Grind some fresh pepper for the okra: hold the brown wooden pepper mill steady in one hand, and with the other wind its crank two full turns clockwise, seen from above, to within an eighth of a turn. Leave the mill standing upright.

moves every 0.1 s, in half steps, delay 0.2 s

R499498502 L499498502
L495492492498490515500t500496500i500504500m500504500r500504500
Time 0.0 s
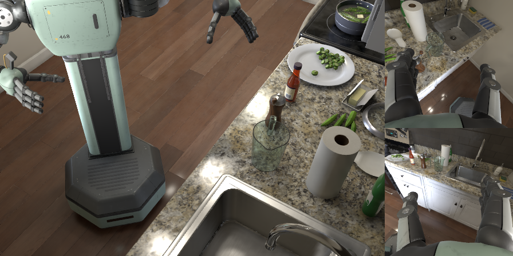C548 R390714482595521478483478404126t500425645i523574647m500574647r477574647e283755524 L530702533515555418403491476126t500576645i523426647m500426647r477426647e510701655

L493484477493476538500t500492500i500508500m500508500r500508500
L489472456489462556500t500490500i500510500m500510500r500510500
L484462438485450573500t500490500i500510500m500510500r500510500
R497500501 L480456422485444582500t500491500i500510500m500510500r500510500e575462405
L477454411484444584500t500492500i500510500m500510500r500510500e581468376
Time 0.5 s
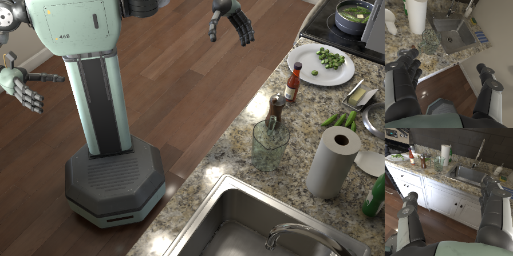C548 R391714482595522478483478404126t500425645i523574647m500574647r477574647e283754524 L528697524515555418425453454111t500565645i523437647m500437647r477437647e519696646

L480462426487456567500t500494500i500511500m500511500r500511500
L487478457492474540500t500494500i500504500m500504500r500504500
L491486480495484523500t500493500i500504500m500504500r500504500
L491488488496486518500t500492499i500504500m500504500r500504500
L492490483497488517500t500499500i500503500m500503500r500503500
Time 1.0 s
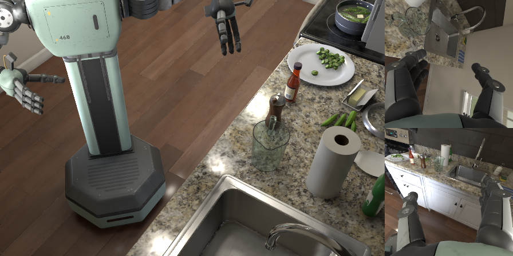C548 R390714481595522478483478404126t500425645i523574647m500574647r477574647e283755524 L525689507515556418478421442090t500556646i523449647m500449647r477449647e533691622

L492492479497488517500t500489500i500509500m500509500r500509500
L495492478497488517500t500501500i500501500m500501500r500501500e513500456
L494490480497488517500t500498500e508492472
L492488483497488517500t500501499e505488480
L492490483497488517500e502482482
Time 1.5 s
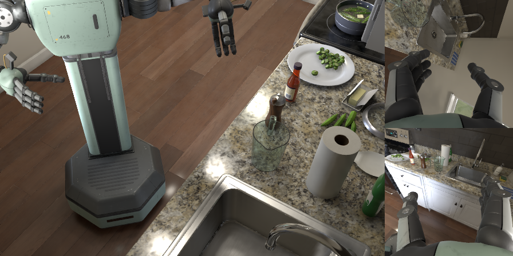C548 R390714481595522478483479404126t500425645i523574647m500574647r477574647e283754524 L523687501515556418498418443079t500550646i523454647m500454647r477454647e537691611

L493492481497488517500
L493494481497488517500
L491494480496490518500
L490494482494490517500
L493494481495488516500
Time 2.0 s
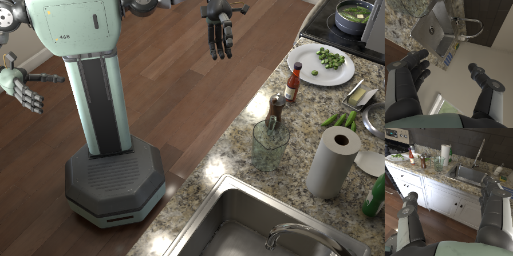C548 R390714482595522478483478404126t500425645i523574647m500574647r477574647e283754524 L522685496515556418518417447080t500550645i523453647m500453647r477453647e536683611

L493494481497488517500
L493494481497490517500
L493494481497490517500
L490496478496488521500
L482512456491472541500
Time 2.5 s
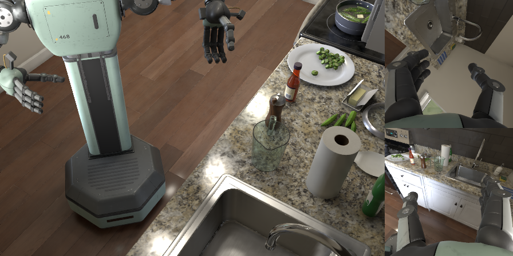C548 R390714482595522478483478404126t500425645i523574647m500574647r477574647e282754524 L520684490516556418537420453080t500550645i523452647m500453647r477453647e533673612

L475534433487454567500
L478566449486446580500
L487588483485446582500
L498580511486456569500
L507558523487466551500
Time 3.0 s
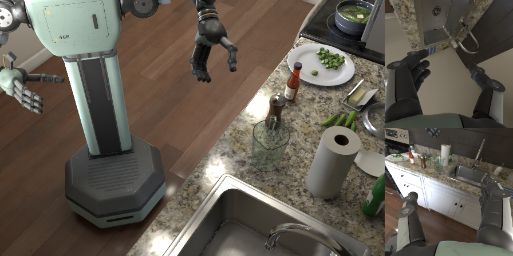C548 R390714481595521478483479404126t500425645i523574647m500574647r477574647e283754524 L515698478516556419589456487080t500550645i523452647m500452647r477452647e533670604

L506550525492470544500
L502550520493472542500e523636463
L501552522492470544500e510658450
L507556528492468547500e494640471
L510554534494468548500e486604503
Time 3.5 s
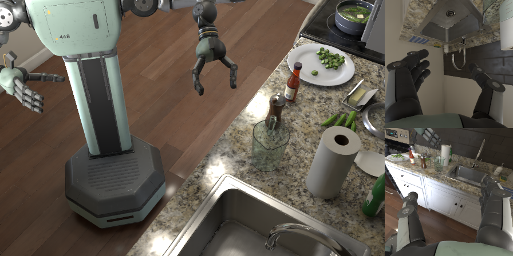C548 R390714482595522478483478404126t500425645i523574647m500574647r477574647e282754524 L516713483515555418598501518080t500550645i523452647m500452647r477452647e540706597

L513556541491464553500e478584529
L514562546489458559500e469584547
L516570550489454568500e457590555
L520574555485450573500e444588576
L523576559482446576500e431572605
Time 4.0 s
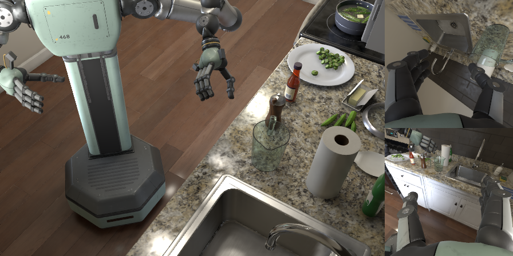C548 R390714482595521478483478404126t500425645i523574647m500574647r477574647e282754525 L520730494515555418571552548080t500550645i523452647m500452647r477452647e532734605

L525574562476442577500e411562621
L529574567473442578500e384572612
L533572569469442577500e359582599
L535568569464444574500e339584570
L537566570458444575500e324584542
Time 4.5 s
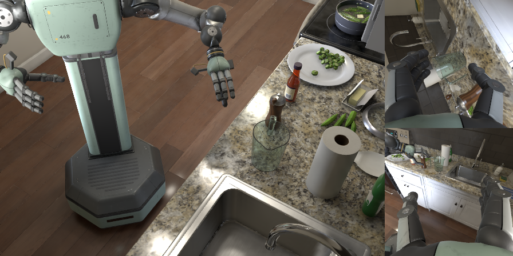C548 R390714482595521478483478404126t500425645i523574647m500574647r477574647e283754524 L528750511521548415487588546080t500550645i523452647m500452647r477452647e503755634

L541562570453446577500e325572514
L547556569449450575500e344554494
L554550569445452574500e370540479
L562540567441456574500e405532467
L569530559440462571500e441530459
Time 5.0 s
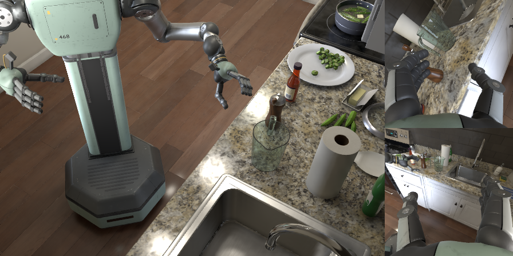C548 R390714482595521478483479404126t500425645i523574647m500574647r477574647e283754524 L541766530537529412420559486080t500550645i523452647m500452647r477452647e461772637

L575516542442470563500
L570502520451476545500
L553500497469484521500
L533502488485492502500
L515500491495496497500
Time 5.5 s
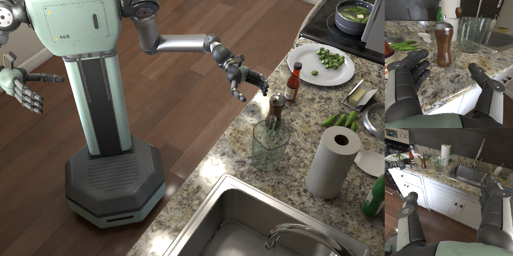C548 R390714482595522478483478404126t500425645i523574647m500574647r477574647e283754524 L559770538551508414414500449080t500550645i523452647m500452647r477452647e454779625

hold
hold
hold
hold
hold
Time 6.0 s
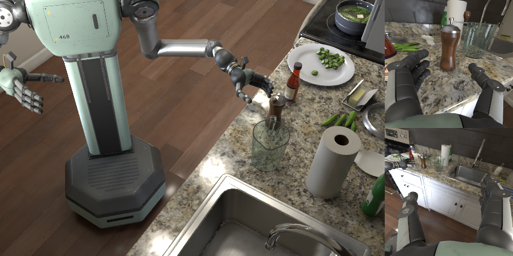C548 R390714482595521478483479404126t500425645i523574647m500574647r477574647e283754524 L562770537552505415415500448080t500550645i523452647m500452647r477452647e455780623

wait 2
L515496479t500497500i500502500m500502500r500502500
L529494452t500494500i500505500m500505500r500505500
L539496437
L539498437i500505500m500505500r500505500
L532498447i500505500m500505500r500505500
L522500464500500500500t500497500i500505500m500505500r500505500
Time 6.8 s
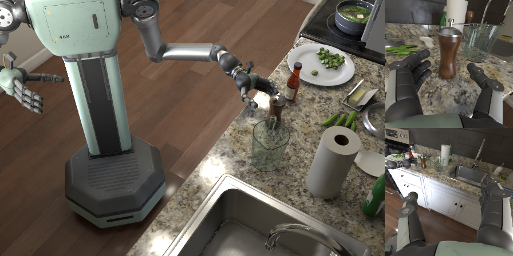C548 R390714482595521478483479404126t500425645i523574647m500574647r477574647e283754524 L568769526552505415415500448071t500545645i523457647m500457647r477457647e465782615

L510500483t500495500
L502498497t500497500i500501500m500501500r500501500
Lt500491499i500505499m500505499r500505499
Lt500498500i500502500m500502500r500502500
Lt500496500i500505500m500505500r500505500
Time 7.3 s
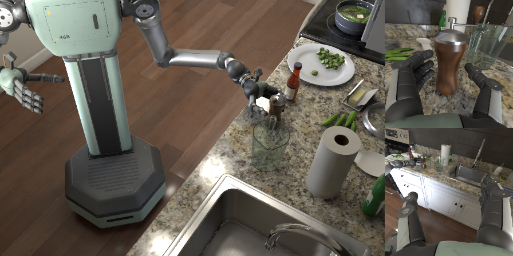C548 R390714482595521478483478404126t500425645i523574647m500574647r477574647e283755524 L572769519552505415415500448062t500541645i523461647m500461647r477461647e469783611

Lt500495500i500505500m500505500r500505500
Li500505500m500505500r500505500
Lt500495500i500505500m500505500r500505500
Lt500496500i500499500m500505500r500505500
Lt500496500i500499500m500505500r500505500
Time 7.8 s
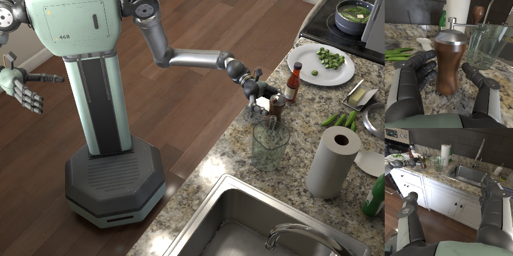C548 R390714482595521478483478404126t500425645i523574647m500574647r477574647e283754524 L572769519552505415415500448049t500535645i523467647m500468647r477468647e469783611

L499498502t500496500m500505500r500505500
Lt500500501i500501500m500501500r500501500
Lt500489498i500506499m500505499r500505499
Lt500478493i500512498m500510497r500511497
Lt500470489i500515497m500514496r500515496
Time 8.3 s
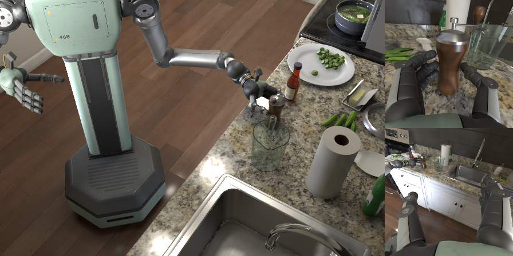C548 R390714482595521478483478404126t500425645i523574647m500574647r477574647e282754524 L572769519552505415415500448043t500533645i523468647m500472647r477472647e469783611

Lt500472490m500515496
Lt500472489i500515496m500516495r500517495
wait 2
R509500496499502502500 L491484506500504500500
R521500489501504503500 L482470510500508500500
R534500483500506504500 L458468507498512499500
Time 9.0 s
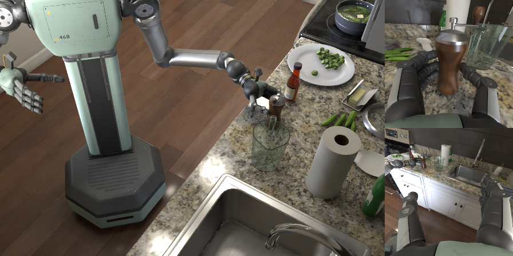C548 R390714481595522478483478404126t500425645i523574647m500574647r477574647e283754523 L572769519552505415414500448039t500530644i523471646m500473646r477473646e469782612

R543500475499510506500 L433474499500516500500
R549502469500512507500 L419482479500518500500
R555502468500512507500 L415488455498520499500
R559502466499512509500 L421496437500520500500
R559502466499512509500e549470439 L426498429500522500500
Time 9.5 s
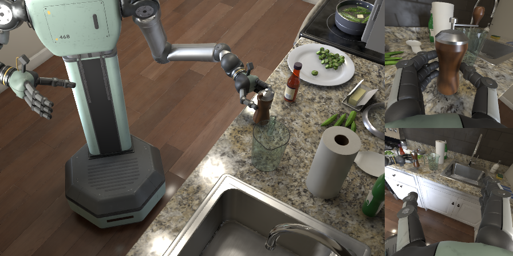C548 R402715474592527471476477405126t500425645i523574647m500574647r477574647e292750509 L557763516540506408408500460039t500530644i523471646m500473646r477473646e465782616

R558502467499512509500e540464447 L433498426500522500500
R556502466499512509500e550468449 L434496424500522500500
R556502466500512507500e566482454 L437496424500520500500
R557504465500512507500e581494460 L437496419497520501500
R557504465499512509500e584496467 L440498418499522502500
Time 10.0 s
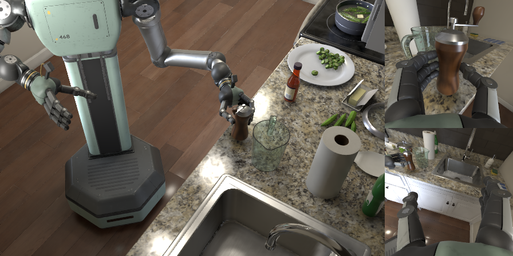C548 R418716464586534461468475409126t500425645i523574647m500574647r477574647e307742494 L537763496521506402402500479039t500530644i523471646m500473646r477473646e467784609

R556506466499512509500 L442498419500522500500
R556506466499512509500 L440496418500522500500
R554504465500512507500 L440496418500520500500
R555504464500512507500 L439496416498520499500
R555506464499512506500 L440498418498520499500
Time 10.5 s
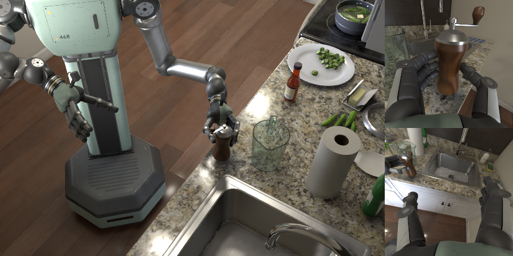C548 R435718453578540452460472412126t500425645i523574647m500574647r477574647e327738486 L520763472501506400400500499039t500530644i523471646m500473646r477473646e474784595

R554508465498512508500 L439498420500520500500
R553510464499514509500e567490494 L437498419500522500500
R553508464500514507500e568490497 L440502426500520500500
R554512463500512507500e559488499 L443504432500518500500
R550512460498512508500e558496505 L452508445500514500500
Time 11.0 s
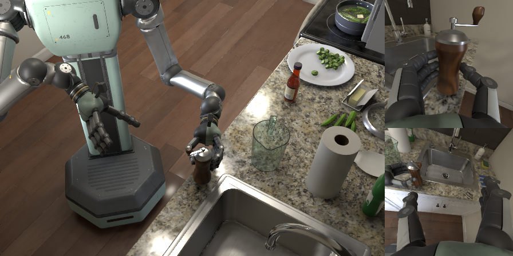C548 R450721442568546443453469418126t500425645i523574647m500574647r477574647e345734484 L504764449481505402402500519039t500530644i523471646m500473646r477473646e479783578

R546512463499512506500e560508513 L460510459500512500500
R543514468499510506500e554508515 L471514475500510500500
R538516469499510506500e540502511 L482516487498506499500
R527516475500508504500e524492503 L491518495
R515510483499506502500e510490499 L496514500500502500500
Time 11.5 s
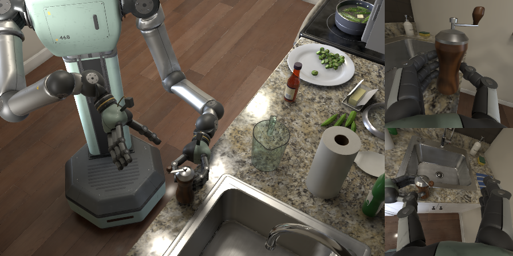C548 R464725431558551437447465423126t500425645i523574647m500574647r477574647e360734487 L493768436470505405405500530039t500530644i523471646m500473646r477473646e480781569

R502504492 L496506502
R498500499 L496506502
hold
hold
hold
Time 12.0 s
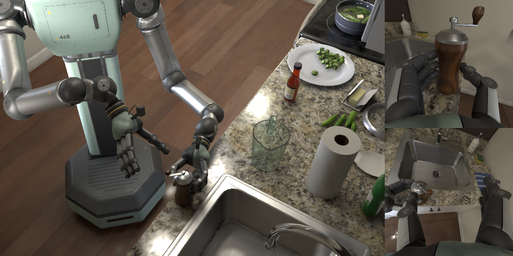C548 R468728428555551434445464425126t500425645i523574647m500574647r477574647e362733487 L493770436469504405405500531039t500530644i523471646m500473646r477473646e480780568

hold
R494496501
hold
R496496502
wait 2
R508502484
R519506465
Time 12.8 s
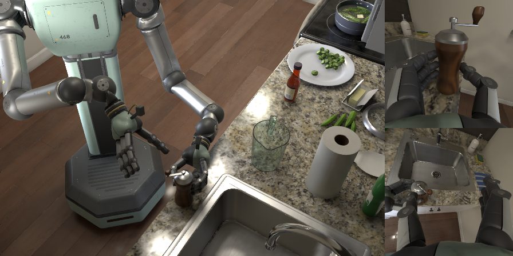C548 R467727428555551434445464425126t500425645i523574647m500574647r477574647e362733487 L493770436469504405405500531039t500530644i523471646m500473646r477473646e480780568

R529508450500500500500
R533512443
R534514441
R529518441e532458498
R521528447
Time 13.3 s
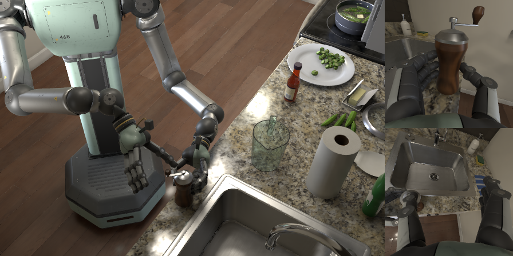C548 R476731414555552434445464425126t500425645i523574647m500574647r477574647e367725485 L493770436469504405405500531039t500530644i523471646m500473646r477473646e480780568

R507540458
R493544484
R480538509
R473524533
R472506549
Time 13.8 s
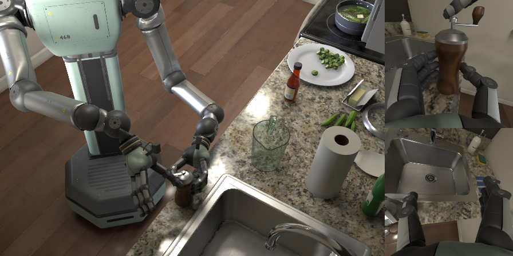C548 R477741406555552434445464425126t500425645i523574647m500574647r477574647e368724486 L493770436469504405405500531039t500530644i523471646m500473646r477473646e480780568

R476498558e468528499
R482498564
R489500568
R498498572
R513498562
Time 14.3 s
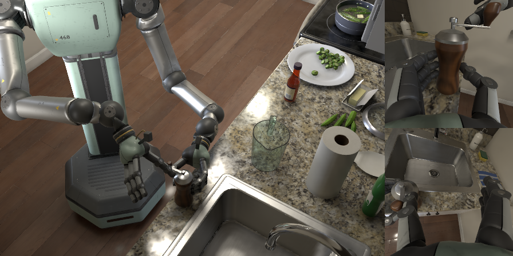C548 R472742422555551434444464425126t500425645i523574647m500574647r477574647e360734486 L493770436469504405405500531039t500529644i523471646m500473646r477472646e481781568

R531498552t500498499e525500509
R546498535
R553498516t500497499
R552498499
R549498485
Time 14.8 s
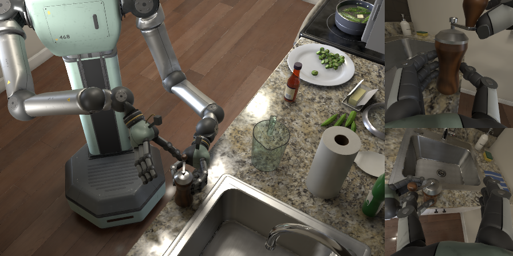C548 R481742433555552434445464425126t500424645i523574647m500574647r477574647e366735489 L493770436469504405405500531039t500529644i523471646m500473646r477472646e481780568

R541498471
R536498461t500502501
R528498451t500503501e540456504
R522498445t500504502e539454505
R515496441t500505502e541454509
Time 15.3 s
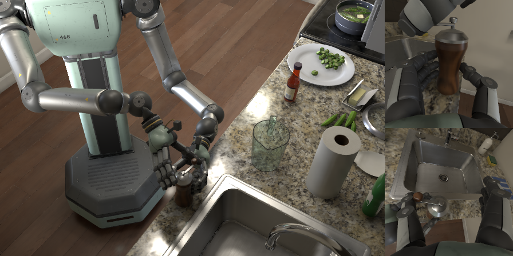C548 R494742425555552435445464425126t500421643i523574647m500574647r477574647e378725491 L493769435469504405405500531039t500529644i523471646m500473646r477472646e480780568

R509496435t500505502
R501496430
R491498431t500503501
R472500446
R455500458
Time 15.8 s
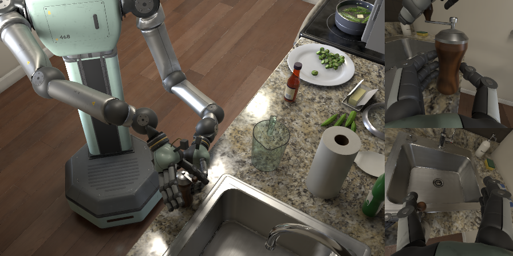C548 R497742407555552435445464425126t500425645i523574647m500574647r477574647e389713495 L493770436469504405405500531039t500529644i523471646m500473646r477473646e480780568

R443500474
R439500493
R443500512e430536469
R449500525t500499500e433534475
R456500537e442536483
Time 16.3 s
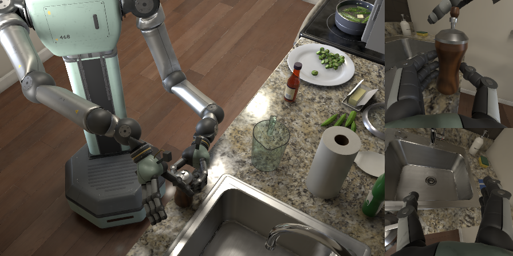C548 R483742402555552434444464425126t500427646i523574647m500574647r477574647e376718487 L493770436469504405405500531039t500529644i523471646m500473646r477472646e480780568

R460500541
R478498529t500498500
Rt500498499
hold
hold
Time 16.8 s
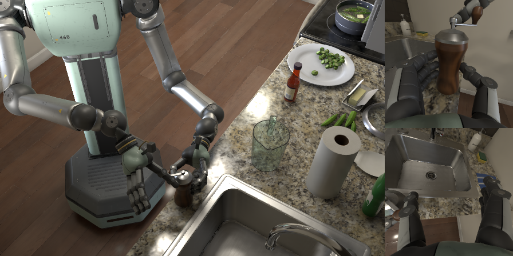C548 R475742409555551434444464425126t500425646i523574647m500574647r477574647e365726485 L493770436469504405405500532039t500529644i523471646m500473646r477473646e481780568

hold
Rt500498499
hold
Rt500498499
hold
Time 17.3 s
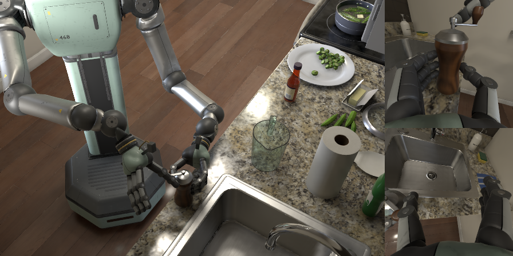C548 R475742409555552434445464425126t500425645i523574647m500574647r477574647e365725485 L493770436469504405405500531039t500529644i523471646m500473646r477473646e480780568

Rt500497499
hold
Rt500498499
Rt500499499
hold
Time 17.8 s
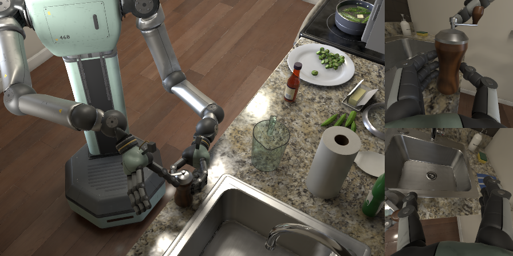C548 R475742409555551434445464425126t500423645i523574647m500574647r477574647e365725485 L493770436469504405405500531039t500529644i523471646m500473646r477473646e480780568

hold
Rt500499499
hold
R497498505
R490498524
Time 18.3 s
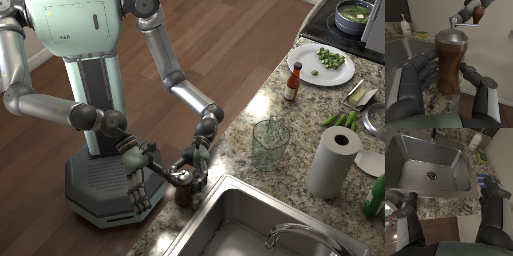C548 R475742409555551434445464425126t500424644i523574647m500574647r477574647e365725485 L493770436469504405405500531039t500529644i523471646m500473646r477473646e480780568

R482498548
R479498560t500499500
R482500567e478528505
R496498568e491520506
R510498565e506516509
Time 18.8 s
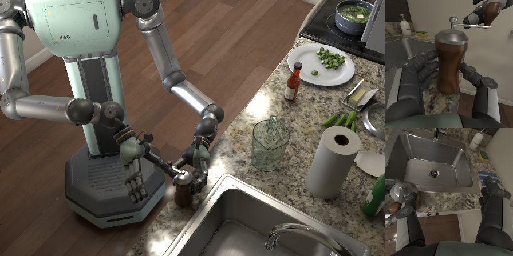C548 R472742421555551434445464425126t500424645i523574647m500574647r477574647e359732486 L493770436469504405405500532039t500529644i523471646m500473646r477473646e480780568

R528500554e524508510
R540500541e536498510
R548498520e542484507
R552498506e548474506
R550498491
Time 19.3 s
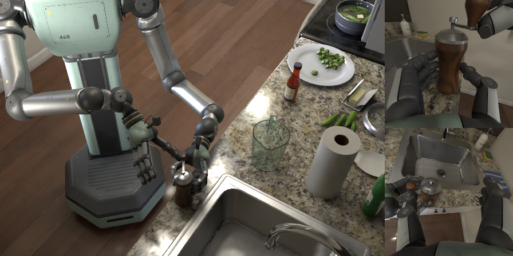C548 R480742433555552434445464425126t500424645i523574647m500574647r477574647e365733488 L493770436469504405405500531039t500529644i523471646m500473646r477473646e480780568

R546498479
R537498466
R531498458t500502501
R523498451
R516496447t500504502
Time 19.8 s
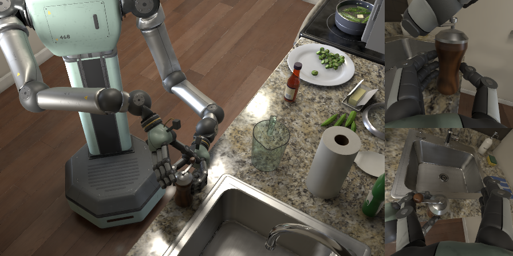C548 R493742427555552435445464425126t500421643i523574647m500574647r477574647e377725490 L493769435469504405405500531039t500529644i523471646m500473646r477472646e480780568

R512496439t500505503
R508496437e549446516
R499498436t500504502
R485498437t500504501
R468500450
